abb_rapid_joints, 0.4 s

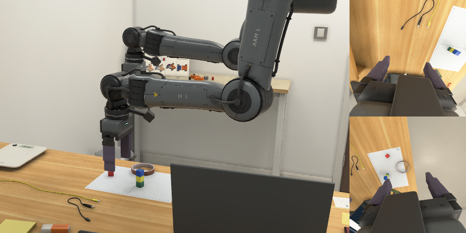R joints 21 0 -4 80 6 -101 -2, 546 -228 270, 0 0 -100, 0 -100 0, 94. L joints 2 0 -13 90 4 -92 9, 432 162 181, 0 0 -100, 0 -100 0, 94. Torso joints 655. Base. Camera -54 1195 629, 29 -92 -27, -95 -31 2
T_ROB_R: MoveAbsJ [20.5,-0.2,-3.9,80.4,6.3,-100.9,-2.5], vmax, fine, tool0;
T_ROB_R: g_MoveTo 94.0;
T_ROB_L: MoveAbsJ [1.6,-0.2,-12.9,90.2,3.5,-91.8,9.4], vmax, fine, tool0;
T_ROB_L: g_MoveTo 94.0;
Set_torso [654.9];
Set_base [0.0,0.0,0.0];

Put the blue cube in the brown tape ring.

T_ROB_R: MoveAbsJ [20.4,-0.1,-3.9,80.5,6.3,-101.0,-2.5], vmax, fine, tool0;
T_ROB_L: MoveAbsJ [1.5,-0.3,-12.9,90.2,3.5,-91.8,9.4], vmax, fine, tool0;
Set_base [101.0,34.0,0.0];
